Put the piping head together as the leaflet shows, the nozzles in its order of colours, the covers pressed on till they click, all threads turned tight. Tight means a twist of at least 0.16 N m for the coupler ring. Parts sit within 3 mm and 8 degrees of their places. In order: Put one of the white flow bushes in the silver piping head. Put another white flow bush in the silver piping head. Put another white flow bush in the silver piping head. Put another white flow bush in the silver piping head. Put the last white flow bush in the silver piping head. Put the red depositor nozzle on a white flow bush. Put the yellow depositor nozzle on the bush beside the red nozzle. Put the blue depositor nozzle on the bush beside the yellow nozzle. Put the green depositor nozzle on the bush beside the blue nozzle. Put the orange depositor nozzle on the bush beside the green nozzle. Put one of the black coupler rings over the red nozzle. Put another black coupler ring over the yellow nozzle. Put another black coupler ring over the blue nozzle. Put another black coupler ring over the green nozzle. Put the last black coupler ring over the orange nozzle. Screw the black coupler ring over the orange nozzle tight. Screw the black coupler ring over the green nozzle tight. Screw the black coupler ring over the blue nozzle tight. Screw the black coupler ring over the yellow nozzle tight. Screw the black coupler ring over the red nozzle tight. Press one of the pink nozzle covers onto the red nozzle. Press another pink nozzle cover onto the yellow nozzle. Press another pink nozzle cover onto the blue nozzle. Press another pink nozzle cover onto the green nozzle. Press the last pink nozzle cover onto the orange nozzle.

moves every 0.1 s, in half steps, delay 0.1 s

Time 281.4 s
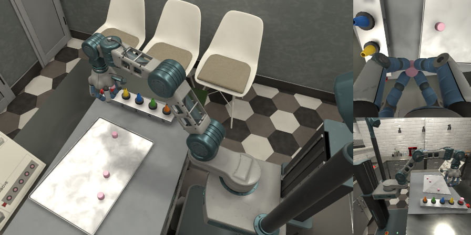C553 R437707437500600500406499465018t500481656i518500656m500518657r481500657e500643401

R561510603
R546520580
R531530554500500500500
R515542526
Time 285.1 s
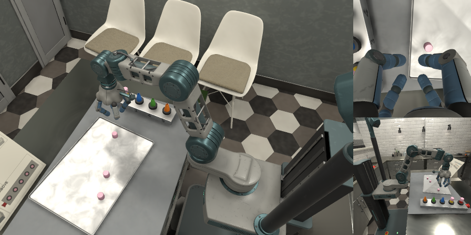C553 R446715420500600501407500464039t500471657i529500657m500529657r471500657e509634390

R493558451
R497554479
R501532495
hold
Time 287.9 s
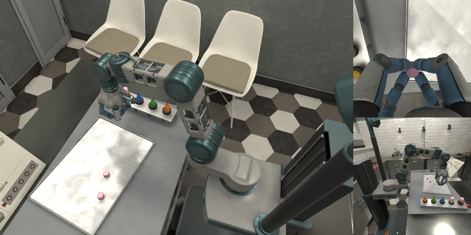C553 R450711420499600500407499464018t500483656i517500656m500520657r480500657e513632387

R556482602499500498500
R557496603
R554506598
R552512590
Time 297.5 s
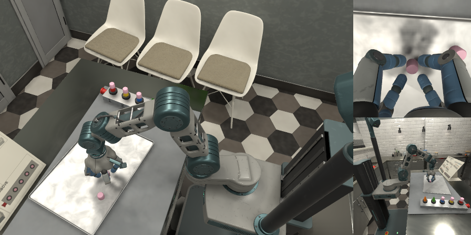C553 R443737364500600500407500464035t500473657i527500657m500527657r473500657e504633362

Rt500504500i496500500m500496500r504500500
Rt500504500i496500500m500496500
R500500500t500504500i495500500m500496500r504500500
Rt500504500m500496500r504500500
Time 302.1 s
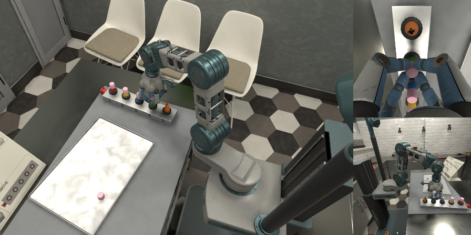C553 R485721448500600500407500464017t500482656i517500656m500518656r481500656e530629398

R500500500t500498500i502500500m500502500r498500500
R502498499t500496500i504500500m500504500r496500500
R502494499t500493500i509500500m500507500r493500500
R499486498t500492500i510500500m500508500r491500500
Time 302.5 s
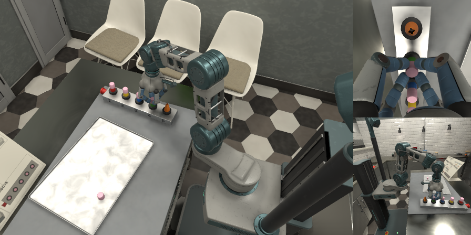C553 R485720448500600500407500464023t500479656i520500657m500521657r478500656e530629398

R495472487t500494501i507500501r495500501
R486464467m500503501
R471468434i501500500
R458478402
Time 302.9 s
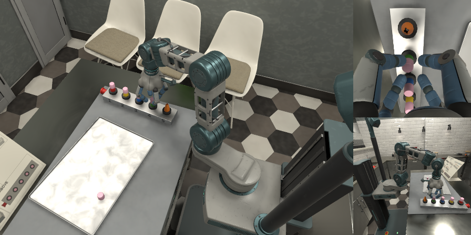C553 R484715444500600500407500464038t500472657i529500658m500528657r471500657e532628395

R452488385
R450496381
R449500379
R449500379
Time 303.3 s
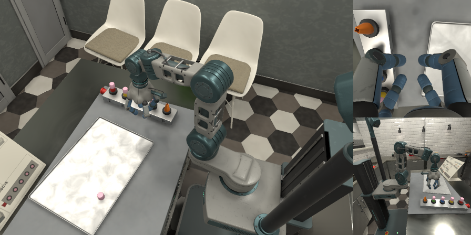C553 R474712421500600500407500464039t500471657i529500657m500529658r471500657e532627382

R449500379
R449500379
R449500379
R449500379
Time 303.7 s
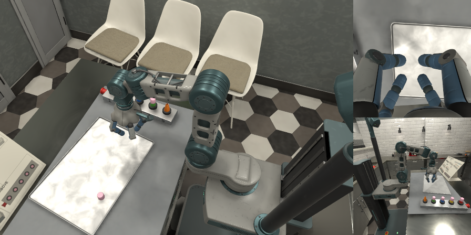C553 R463712395500600500407500464039t500471657i529500657m500529658r471500657e529627372

R449500379
R449500379
R449506379
R449516384
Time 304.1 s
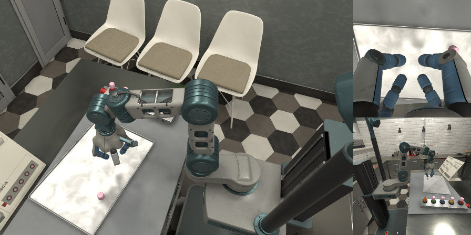C553 R452712368501600500407501464038t500471657i529500657m500529658r471500657e521628363

R455534394
R463552411
R475560445
R489558476
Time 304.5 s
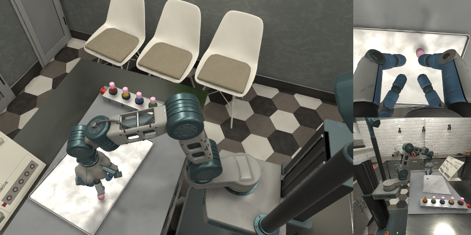C553 R442719345501600500407501464038t500471657i529500657m500529658r471500657e510631353

R497534495
hold
R501500502
hold
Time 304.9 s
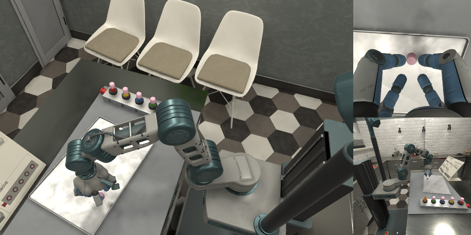C553 R441727341500600500407500464038t500471657i529500657m500529658r471500657e506633351

hold
hold
R501522502
R501544502
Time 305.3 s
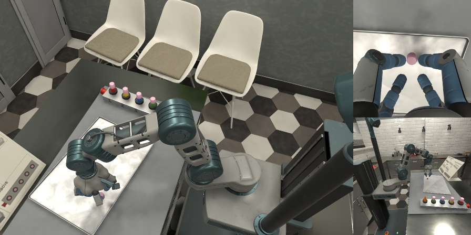C553 R441727341500600500407500464038t500471657i529500657m500529658r471500657e506632351

R498550501
R498542501t500504500i496500500m500494500r505500500
R501528502
R500514500t500504500i496500500m500494500r505500500
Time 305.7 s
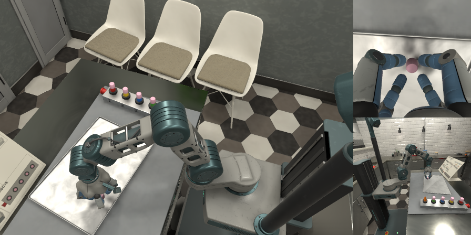C553 R441736342500600500407500464037t500472657i528500657m500528658r472500657e502634351

Rt500504500i496500500m500494500r505500500
Rt500504500i496500500m500494500r505500500
Rt500504500i496500500m500494500r505500500
Rt500502500i496500500m500497499r505500500
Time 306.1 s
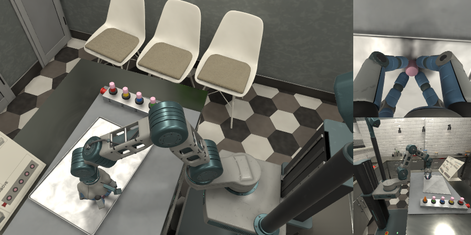C553 R441738342500600500407500464025t500477657i524500657m500521658r478500657e501635351

Rt500499500i495500500m500499499r501500500
Rt500505498i494500497m500491496r507500497
R501496502t500513494i483500491m500479489r519500490
R501472502t500517492i478500487m500474486r524500486
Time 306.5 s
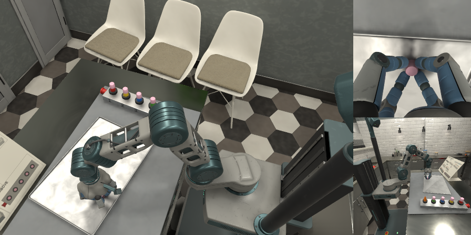C553 R441738341500600500407500464022t500478658i521500658m500519658r480500658e502635351

R502442503t500515492m500476486
R509412511m500477487
R517396525t500516491i477500486m500474484r525500485e552478510
R531402549t500518491i474500484m500471482r528500483
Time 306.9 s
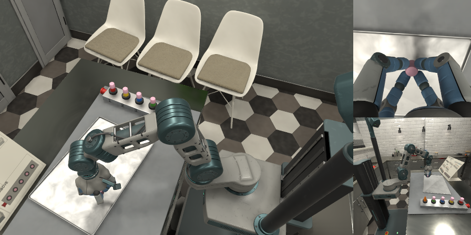C553 R442727343500600500407500464018t500480657i519500657m500517657r482500657e507632352

R543420570t500520489i471500481m500468479r530500480
R553446592i471500482
R562470605
R567488609
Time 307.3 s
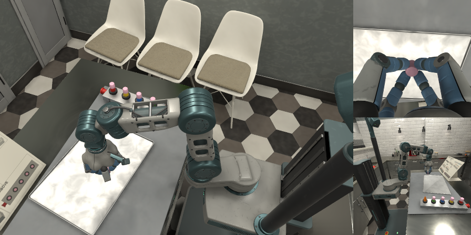C553 R450709357499600500407499464017t500481656i519500656m500517657r482500657e521628358

R568496611
R568500611
R568502611
R568502611
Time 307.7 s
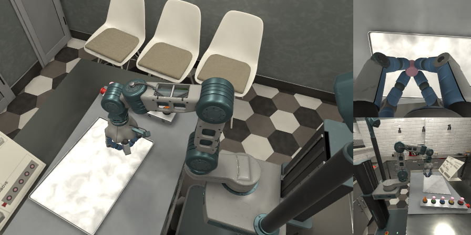C553 R465707381499600500407499463017t500481656i519500656m500517657r482500657e534627366

R567500609
R567500609
R567500609
R567500609
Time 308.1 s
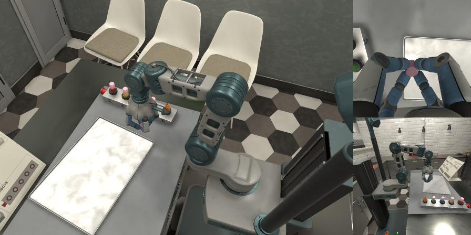C553 R477707401500600499407499463017t500481656i519500656m500517657r482500657e542627372

R565502610
R564506608
R560510601
R548518576
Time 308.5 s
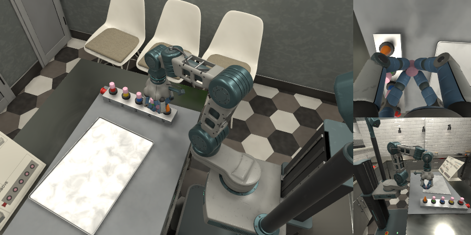C553 R494708428500600499407500463017t500481656i519500656m500517657r482500657e545627380

R532530551
R514544524
R504550507
R500532500
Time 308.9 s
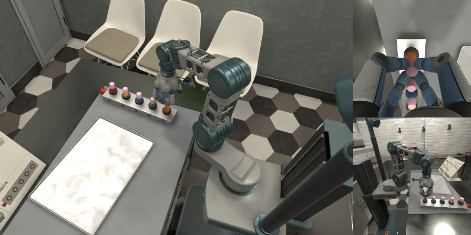C553 R501715441500600499407500463017t500481656i519500656m500517657r482500657e544627388

R499510498
hold
hold
hold
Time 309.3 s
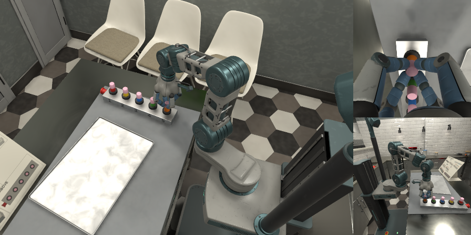C553 R501719441500600500407500463017t500481656i519500656m500517657r482500657e543627389

R500504500
R502508499
R502510499
R500508500
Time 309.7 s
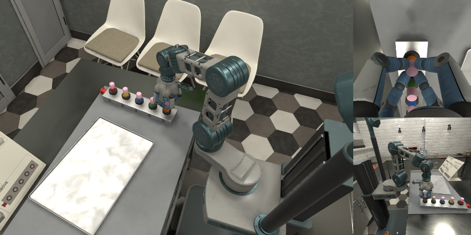C553 R501720441500600500407500463017t500481656i519500656m500517657r482500657e543627389

R500510500
R500512500
R500516500t500519490m499468479r530500480
R500518500
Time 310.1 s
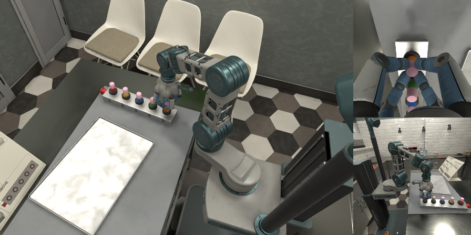C553 R501721441500600500407500463017t500481656i519500656m500517657r483500657e543626389

R500518500
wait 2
R500508500t500510495i485500492m500483491r516500492
R502500499t500501500i499500500m500501500r499500500
R500500500t500498500i502500500m500502500r498500500
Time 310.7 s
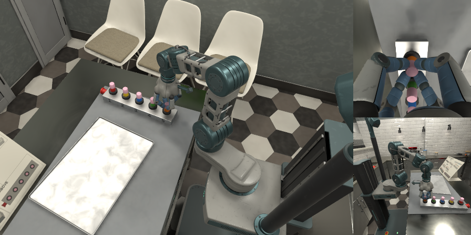C553 R501721441500600500407500463018t500481656i519500656m500517657r482500657e543627389

R500498500t500496500i504500500m500504500r496500500
R500494500t500489500i511500500m500513500r489500500
R500486500t500480500i520500500m500523499r478500499
R500464500t500485501i516500501m500518500r483500501
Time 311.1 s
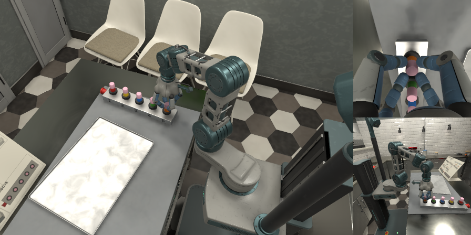C553 R501720441500600500407500464035t500472657i527500657m500526658r474500657e543627389

R502442496t500493501m500510500
R510418490i503500500m500502500r497500500e516502468
R519406480
R530410464
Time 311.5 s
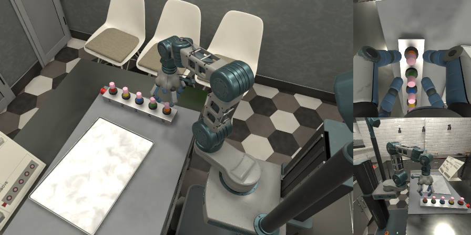C553 R503705439500600500407500464060t500461658i539500657m500540658r460500657e546627384

R541424456
R541448456
R533472465
R519490480
